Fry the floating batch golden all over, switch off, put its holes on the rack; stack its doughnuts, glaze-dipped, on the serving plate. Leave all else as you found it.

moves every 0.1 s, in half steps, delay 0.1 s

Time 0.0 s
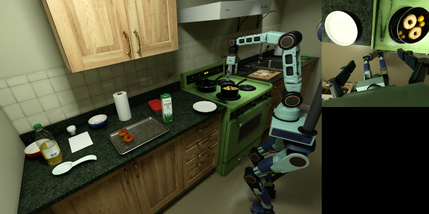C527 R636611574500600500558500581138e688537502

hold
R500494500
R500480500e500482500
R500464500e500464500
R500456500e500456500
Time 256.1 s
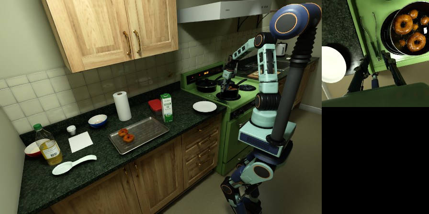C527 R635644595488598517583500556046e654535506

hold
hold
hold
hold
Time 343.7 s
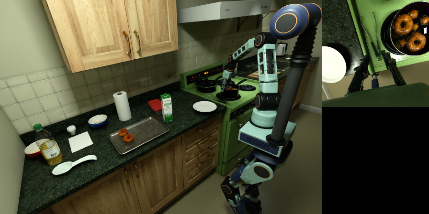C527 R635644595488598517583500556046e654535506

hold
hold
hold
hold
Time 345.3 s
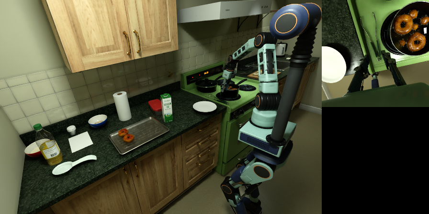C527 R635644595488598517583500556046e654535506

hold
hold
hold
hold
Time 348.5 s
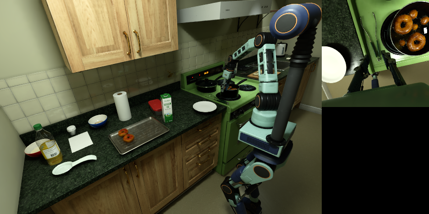C527 R635644595488598517583500556046e654535506

hold
hold
hold
hold
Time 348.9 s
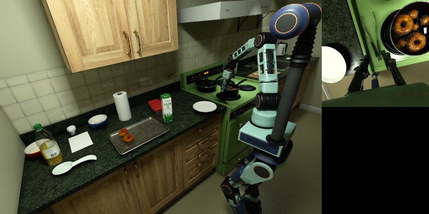C527 R635644595488598517583500556046e654535506

hold
hold
hold
hold
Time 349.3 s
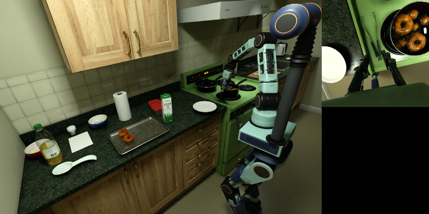C527 R635644595488598517583500556046e654535506

hold
hold
hold
hold
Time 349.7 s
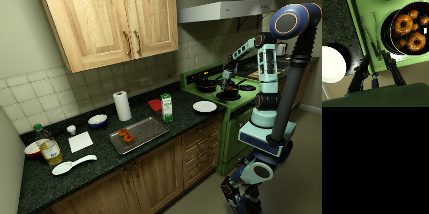C527 R635644595488598517583500556046e654535506

hold
hold
hold
hold
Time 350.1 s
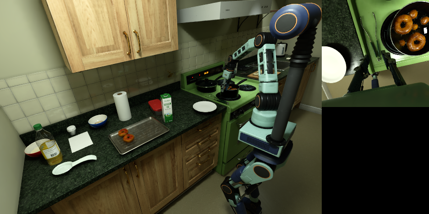C527 R635644595488598517583500556046e654535506

hold
hold
hold
hold
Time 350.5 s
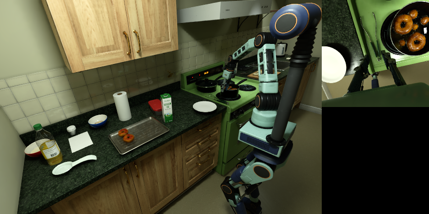C527 R635644595488598517583500556046e654535506

hold
hold
hold
hold
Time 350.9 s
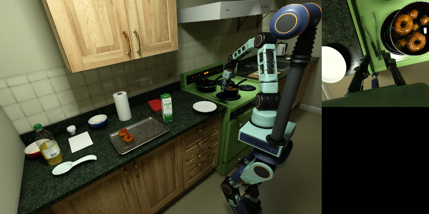C527 R635644595488598517583500556046e654535506

hold
hold
hold
hold
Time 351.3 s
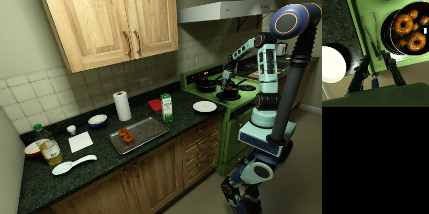C527 R635644595488598517583500556046e654535506

hold
hold
hold
hold
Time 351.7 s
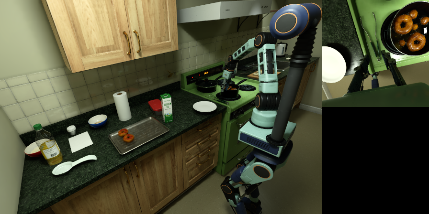C527 R635644595488598517583500556046e654535506

hold
hold
hold
hold
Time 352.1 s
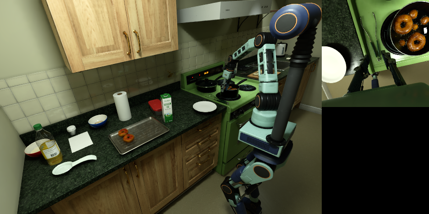C527 R635644595488598517583500556046e654535506

hold
hold
hold
hold
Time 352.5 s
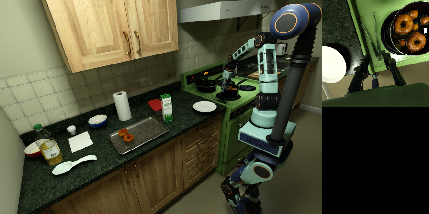C527 R635644595488598517583500556046e654535506

hold
hold
hold
hold
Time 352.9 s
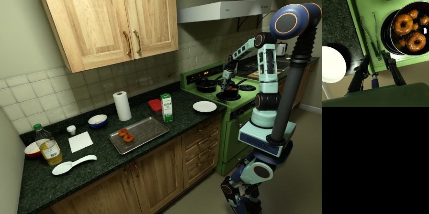C527 R635644595488598517583500556046e654535506

hold
hold
hold
hold
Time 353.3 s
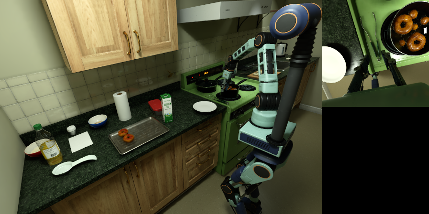C527 R635644595488598517583500556046e654535506

hold
hold
hold
hold
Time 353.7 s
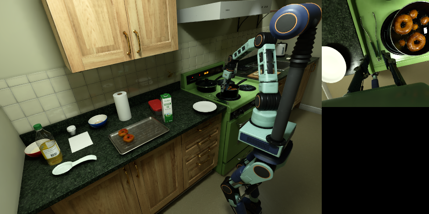C527 R635644595488598517583500556046e654535506

hold
hold
hold
hold
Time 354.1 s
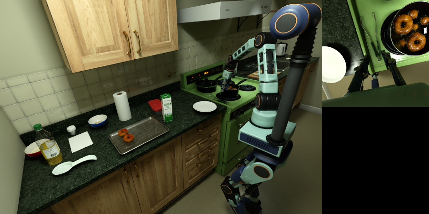C527 R635644595488598517583500556046e654535506

hold
hold
hold
hold
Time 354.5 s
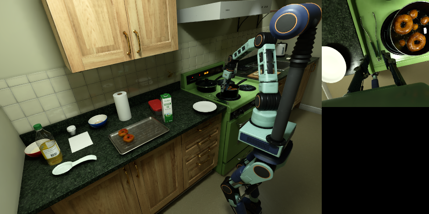C527 R635644595488598517583500556046e654535506

hold
hold
hold
hold
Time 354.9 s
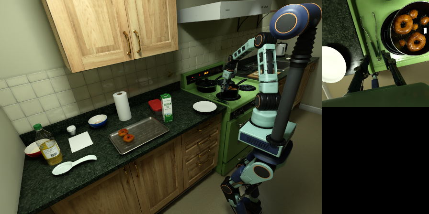C527 R635644595488598517583500556046e654535506

hold
hold
hold
hold
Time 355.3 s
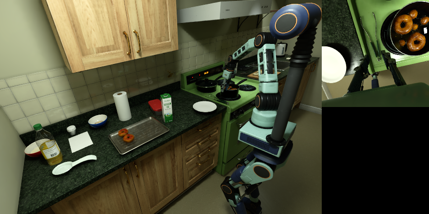C527 R635644595488598517583500556046e654535506

hold
hold
hold
hold
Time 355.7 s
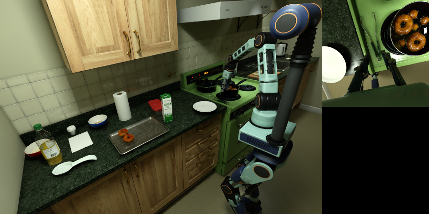C527 R635644595488598517583500556046e654535506

hold
hold
hold
hold
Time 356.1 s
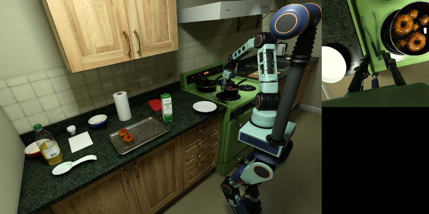C527 R635644595488598517583500556046e654535506

hold
hold
hold
hold
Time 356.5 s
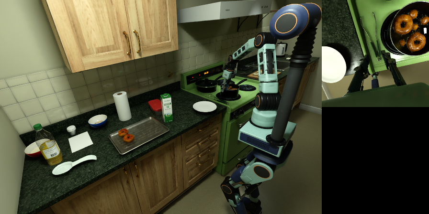C527 R635644595488598517583500556046e654535506

hold
hold
hold
hold
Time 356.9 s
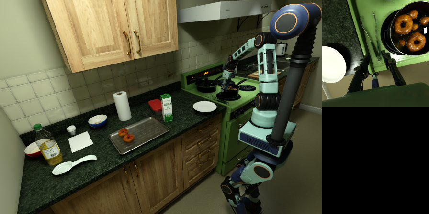C527 R635644595488598517583500556046e654535506

hold
hold
hold
hold
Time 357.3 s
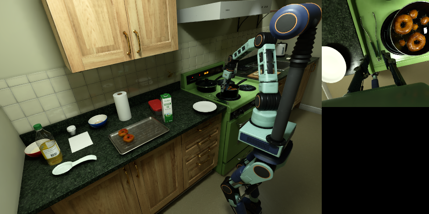C527 R635644595488598517583500556046e654535506

hold
hold
hold
hold
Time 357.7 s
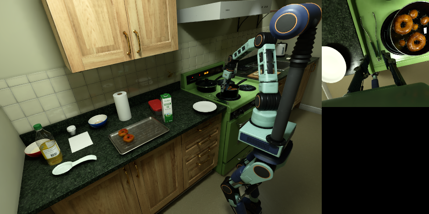C527 R635644595488598517583500556046e654535506

hold
hold
hold
hold
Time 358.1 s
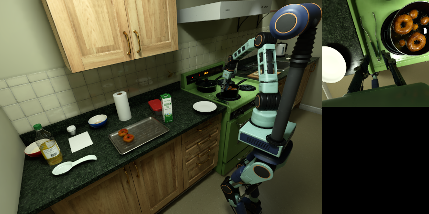C527 R635644595488598517583500556046e654535506

hold
hold
hold
hold
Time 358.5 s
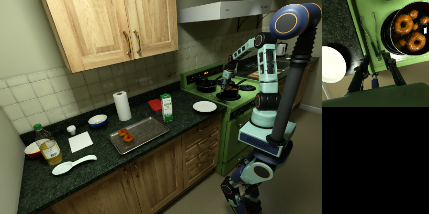C527 R635644595488598517583500556046e654535506

hold
hold
hold
hold
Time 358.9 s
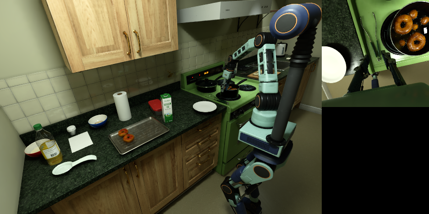C527 R635644595488598517583500556046e654535506

hold
hold
hold
hold
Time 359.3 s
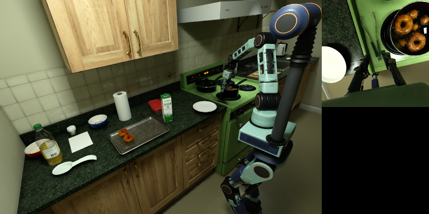C527 R635644595488598517583500556046e654535506

hold
hold
hold
hold
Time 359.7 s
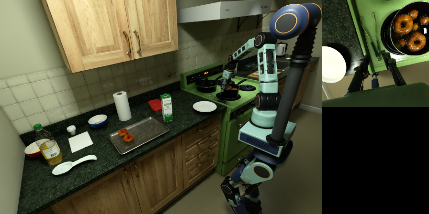C527 R635644595488598517583500556046e654535506

hold
hold
hold
hold
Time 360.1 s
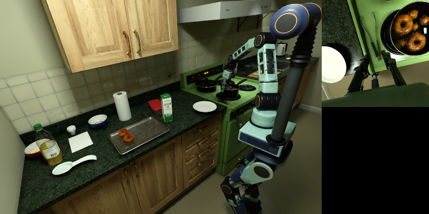C527 R635644595488598517583500556046e654535506

hold
hold
hold
hold
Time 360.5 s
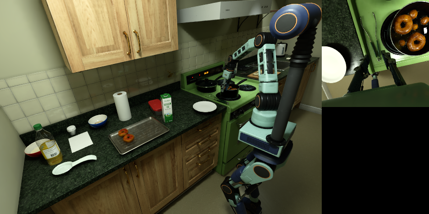C527 R635644595488598517583500556046e654535506

hold
hold
hold
hold
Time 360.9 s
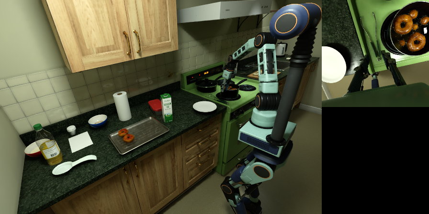C527 R635644595488598517583500556046e654535506

hold
hold
hold
hold
